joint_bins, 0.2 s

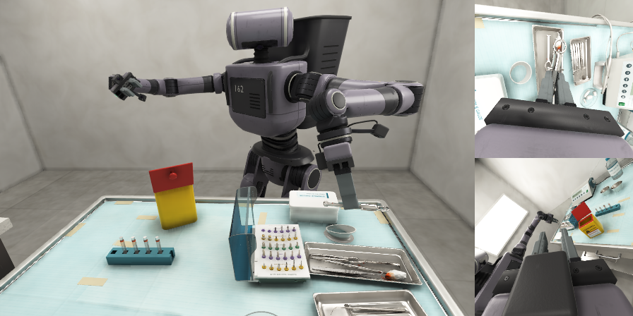R joints 88 37 -76 65 -14 66 142, 557 -99 345, -2 100 -2, 78 0 -62, 30. L joints 118 94 -113 103 -117 91 131, 366 611 131, 13 43 -89, 81 47 34, 11. Torso joints 380. Camera 820 861 435, -53 -76 -37, -80 60 -7

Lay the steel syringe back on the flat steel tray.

128 128 128 128 128 128 128 80 113 122 118 104 137 112 143 0 128
